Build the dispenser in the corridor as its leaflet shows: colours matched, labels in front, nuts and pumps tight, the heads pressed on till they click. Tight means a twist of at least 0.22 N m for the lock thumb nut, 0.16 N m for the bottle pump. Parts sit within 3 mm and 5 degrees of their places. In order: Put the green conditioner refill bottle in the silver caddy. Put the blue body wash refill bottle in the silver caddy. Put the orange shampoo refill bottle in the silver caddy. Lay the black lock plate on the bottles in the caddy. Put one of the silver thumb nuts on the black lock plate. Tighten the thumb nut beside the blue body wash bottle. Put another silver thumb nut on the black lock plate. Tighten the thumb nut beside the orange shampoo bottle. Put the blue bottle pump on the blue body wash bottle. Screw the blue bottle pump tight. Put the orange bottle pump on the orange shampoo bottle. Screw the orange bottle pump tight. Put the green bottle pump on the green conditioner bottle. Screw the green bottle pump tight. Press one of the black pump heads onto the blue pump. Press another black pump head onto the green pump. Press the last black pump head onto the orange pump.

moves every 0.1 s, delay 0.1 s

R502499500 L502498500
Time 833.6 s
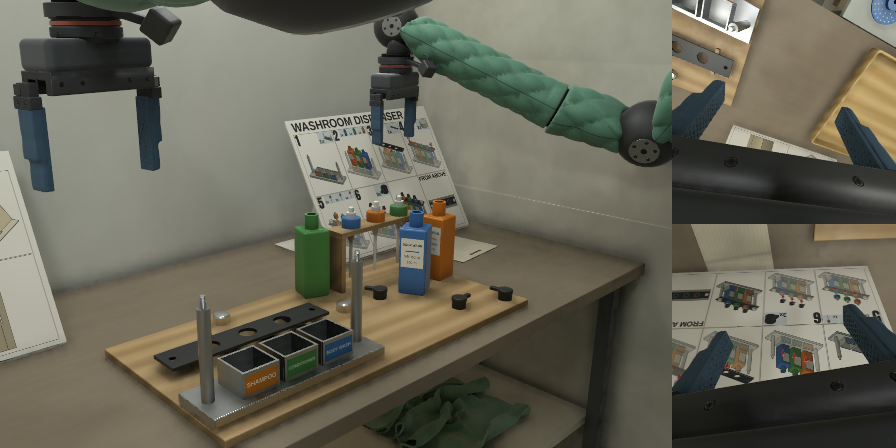C516 R531557592500600500442500419110e643547552 L445538414500600500442500419110e505487301

B500503500
B500511500
B500521500
B500531500
B500539500
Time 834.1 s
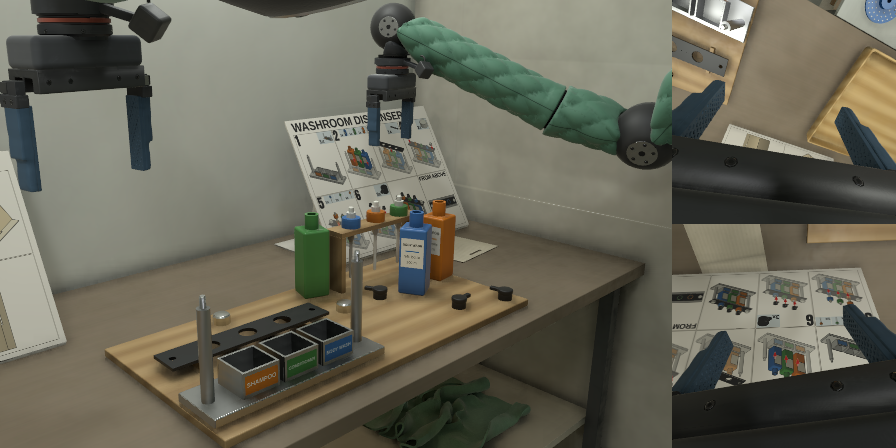C516 R528557588500600500442500419110e640547549 L443538410500600500442500419110e502487297

R498497496 B500544500
B500548500
B500547500
B500541500
B500534500
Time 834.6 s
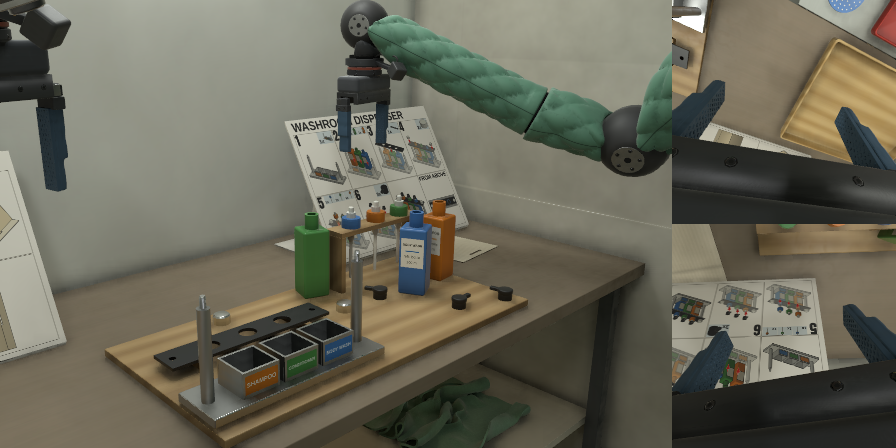C516 R514556568500600501442501419110e627547531 L428539390501600500442501419110e489487280

B500526500
B500515500
hold
hold
hold
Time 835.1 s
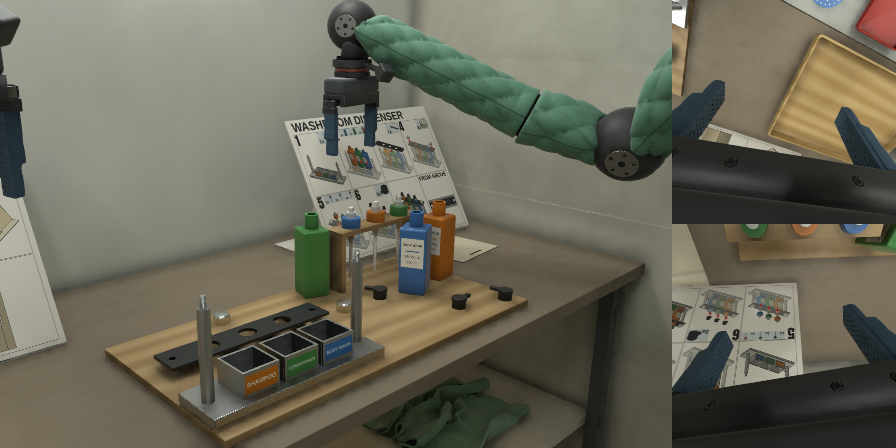C516 R509557562500600500442500419110e622547522 L424538384500600500442500419110e482487271

hold
hold
R495494498499500504500e496494506 L500499498
R490491500497500508500e500490512
R488489503496501510500e502488516
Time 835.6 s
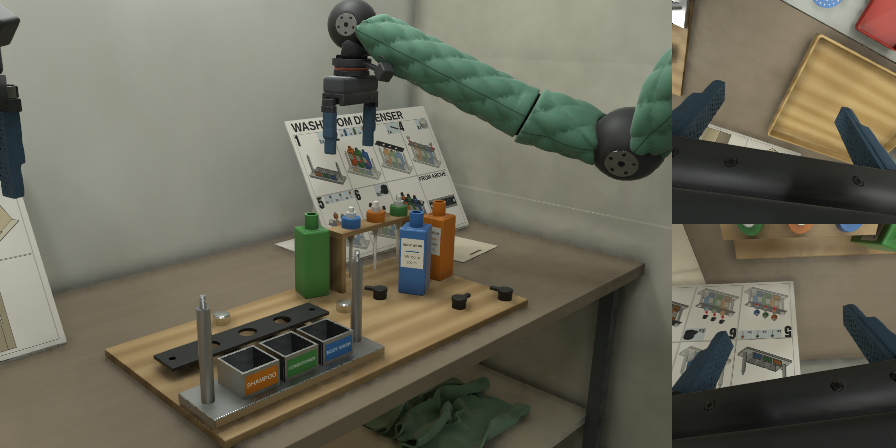C516 R507555562495600498442496419110e622545524 L424538383500600500442500419110e483487271

R488488503496501511500e501489513
R487486502495501512500e497494506
R485483502495501514500 L502498500
R484481501495501514500
R484479501495501514500
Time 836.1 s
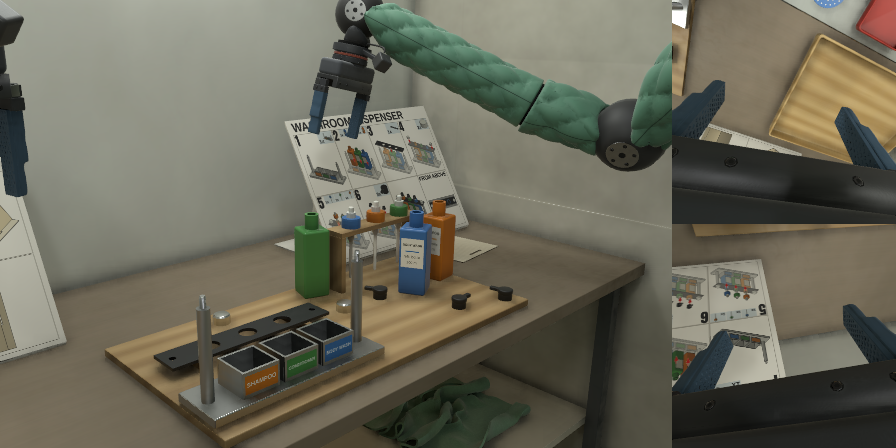C516 R500549563476597491443479421110e624543527 L424538384500600500442500419110e483487271

R484477502494501515500
R485476503494502516500
R486475505494502516500
R488474505494502516500
R489471506493503517500
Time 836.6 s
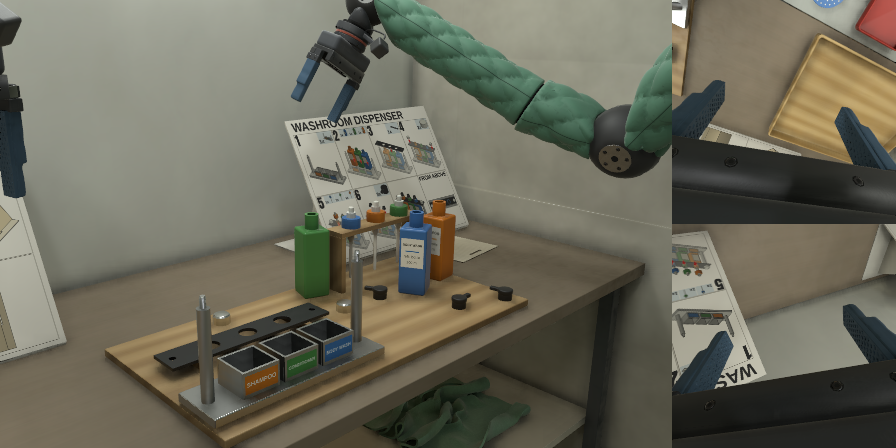C516 R491538564452586483449457425110e621545524 L424538384500600500442500419110e483487271

R490471506493503516500
R492469507493503516500
R493469507493503516500
R496469508493503516500
R497470509493503515500
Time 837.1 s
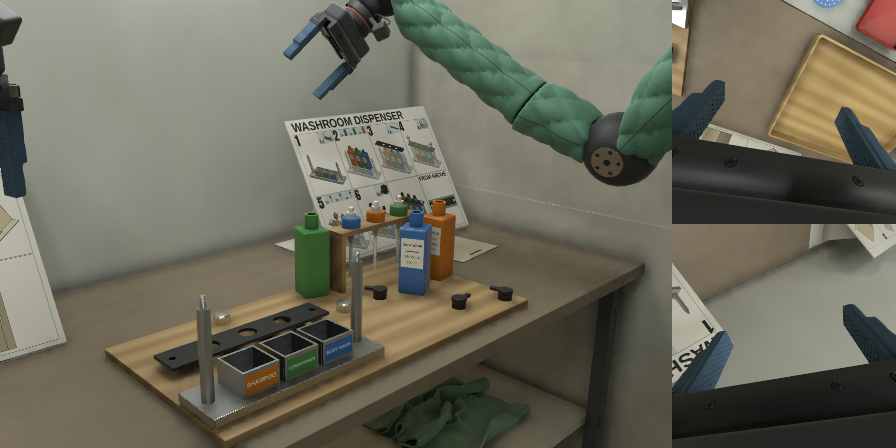C516 R486523568429566476461435435110e617548519 L424538384500600500442500419110e483487271

R499470509493503514500
R501470510493503514500
R503471510494503514500
R504473510494503513500
R506475510494503512500e487500491
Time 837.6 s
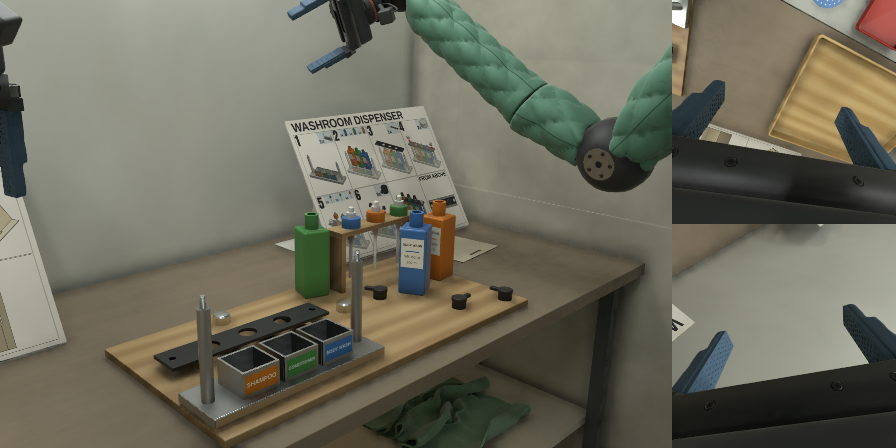C516 R486508572414544473476420445110e614549515 L424538384500600500442500419110e483487271

R506476509494503511500
R506479508495503510500
R507481508496502509500
R506488506497501506500
hold
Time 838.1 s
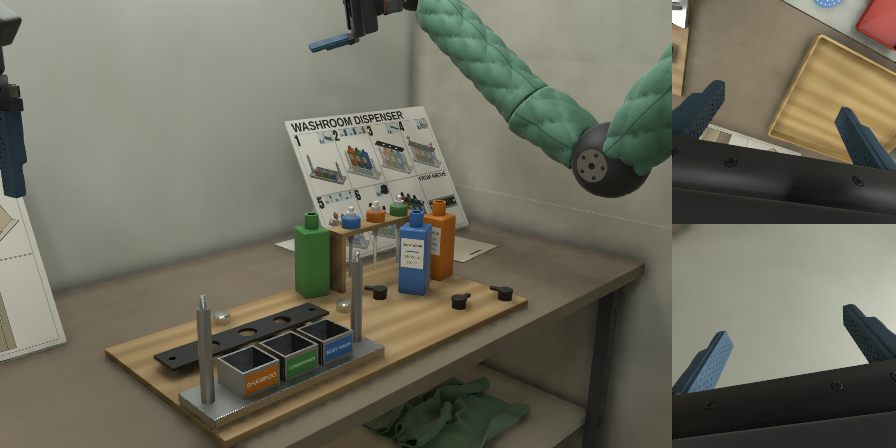C516 R488498577407526474488412454110e610550511 L424538384500600500442500419110e483487271

hold
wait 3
R503497499
hold
hold
hold
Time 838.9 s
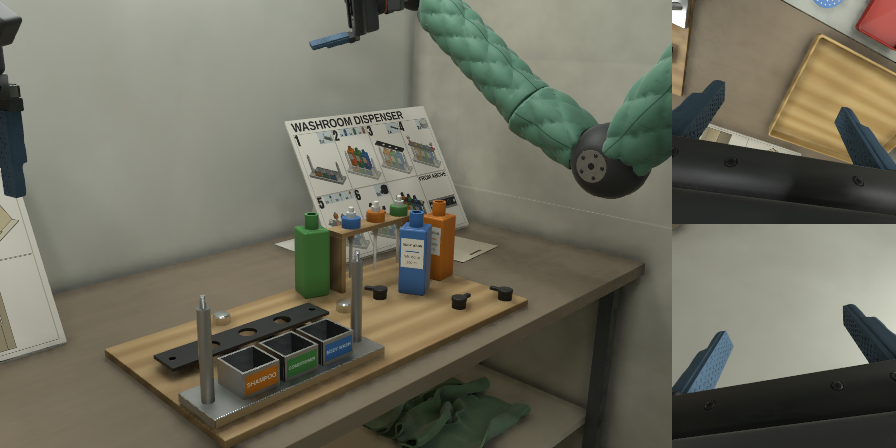C516 R488497577407525474489412454110e610551510 L424538384500600500442500419110e483487271

B500500499
B500500489
B500500472
B500501456
B500501448
B500500451
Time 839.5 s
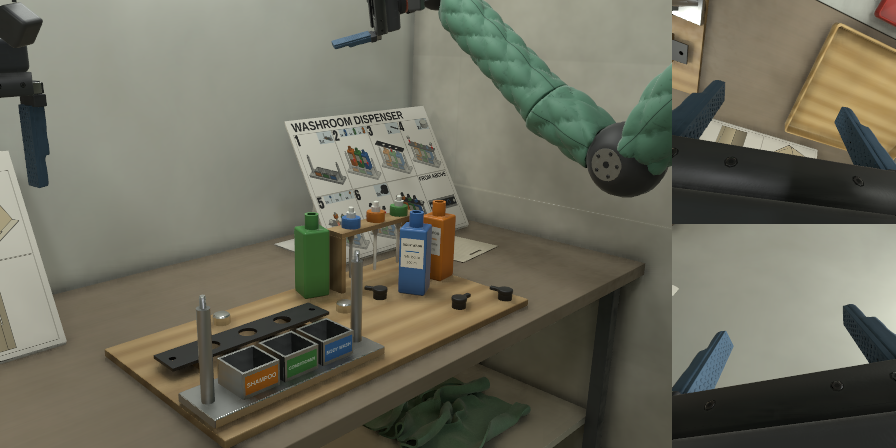C516 R502497586405525481486412455110e619550512 L424538398500600500436500423110e475487282

R501498499500500500500 B500499464
hold
hold
hold
hold
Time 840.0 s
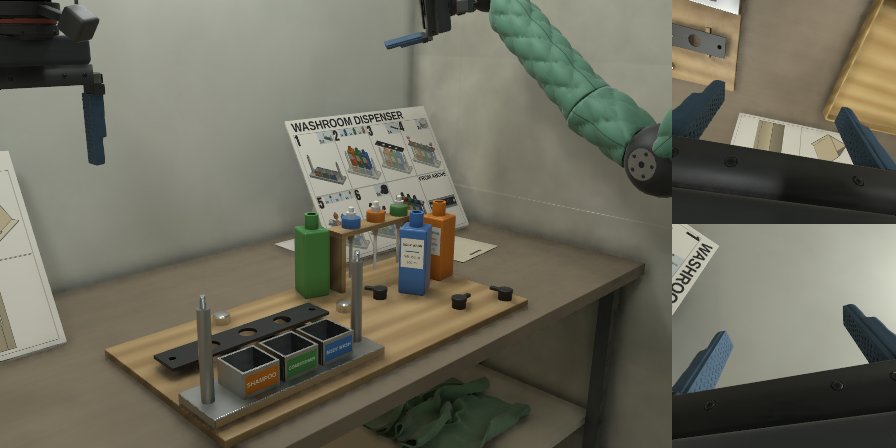C516 R524497599404525490481412457110e632551513 L428538420500600500429500430110e466487299

R502500502
hold
hold
hold
hold
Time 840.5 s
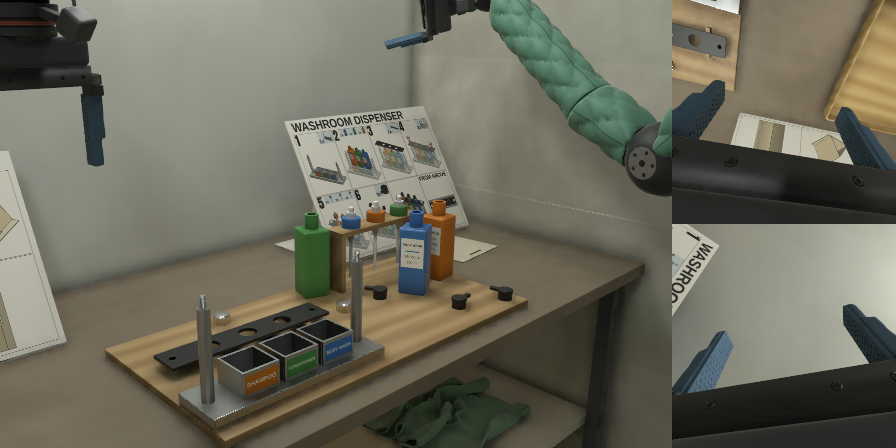C516 R524498600404525490481412457110e633550513 L427538421500600500428500430110e466487300

L502498499
L504499502
L507500507500499500500
L513502516500498500500
L520504525500497500500
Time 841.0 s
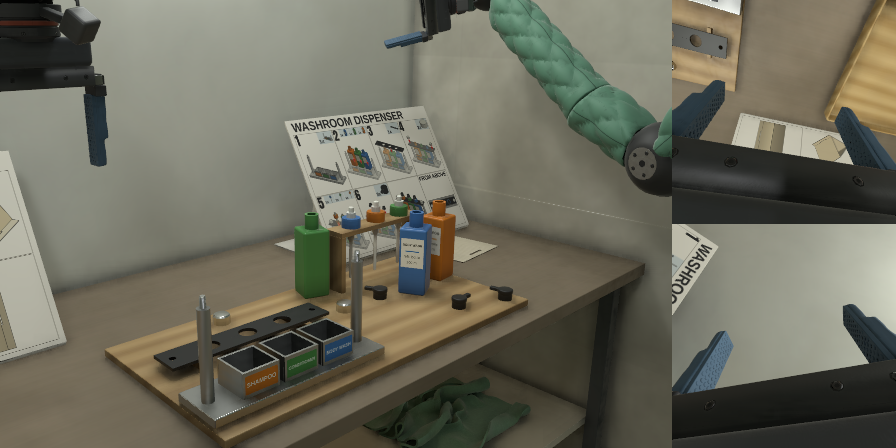C516 R524497599404525490481412457110e632550513 L428538421500600500429500430110e466488300

L528507534500495500500
L532508539500493501500
L535509543500492501500
L535509543500492500493
L534509543500491500500
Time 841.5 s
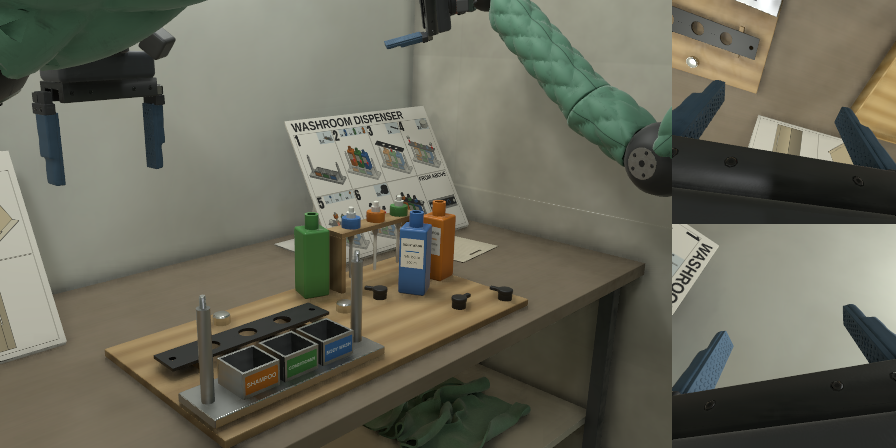C516 R524498600404525490481412457110e632550513 L441543439500600500436500423110e465499315

L534510543500491500478
L535510544500490500500
L536510544500490500483e505523550
L535509544501490500500
L534509543501490501483
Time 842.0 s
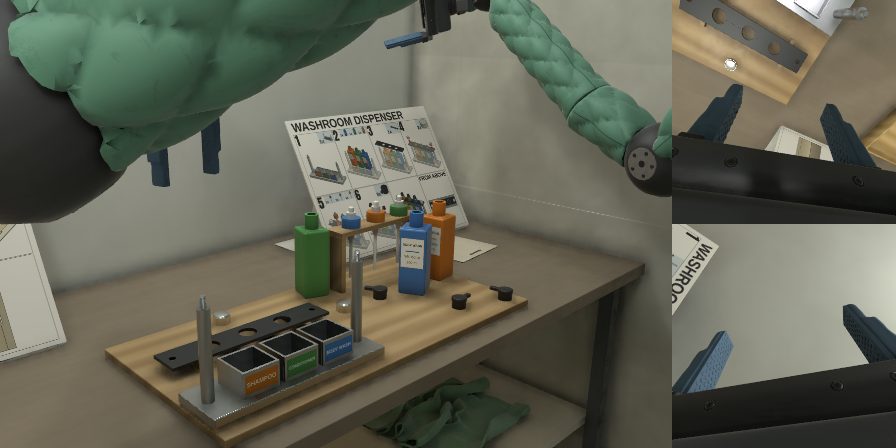C516 R524498600404525490481412457110e632550513 L458549461501600499450500413070e466511336

L535510543500489500500
L535509543500489500488
L535509543500490500500
L536510543500491501497
L535510543500491501500e517514551
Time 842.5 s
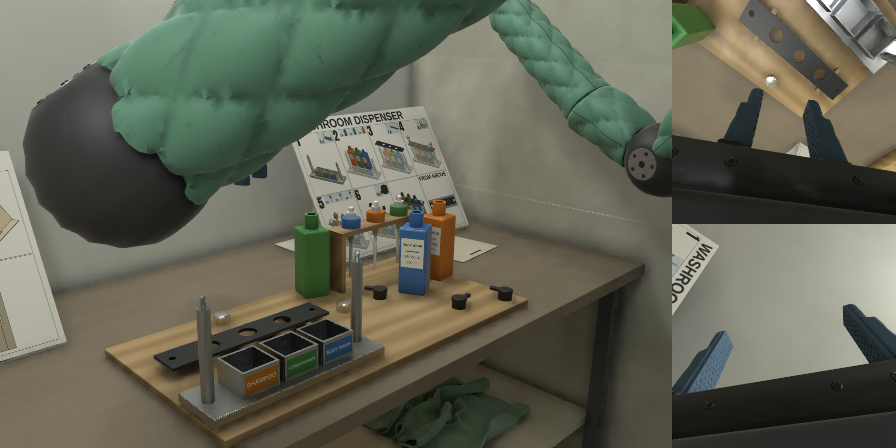C516 R524498600404525490481412457110e632551513 L475554484501600500467500406041e472522359

L534509544501490500500e518512550
L533509543501491500500
L533509542501492500500
L534509541500493500500
R501498499 L531509538500494501500
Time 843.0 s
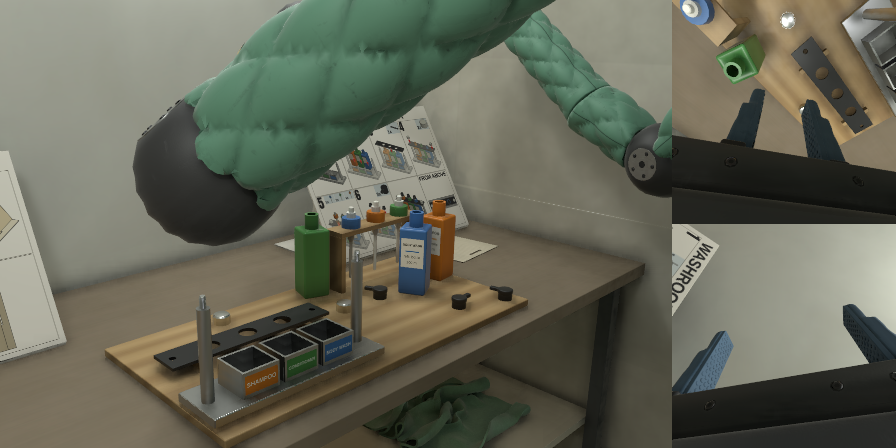C516 R524498600404525490481412457110e632551513 L493560509500600500484500401038e484530387

L525507529501495501500
L515503518501497500500
L508501509
L504500505
L502499501
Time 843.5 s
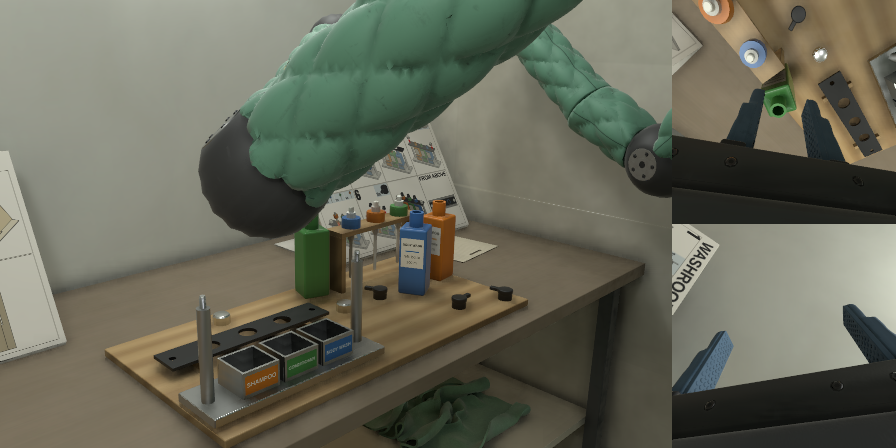C516 R524498600404525490481412457110e632551513 L503564521500600500490500401038e490532397

L501498500
hold
L501499499500499500500
hold
L500498498
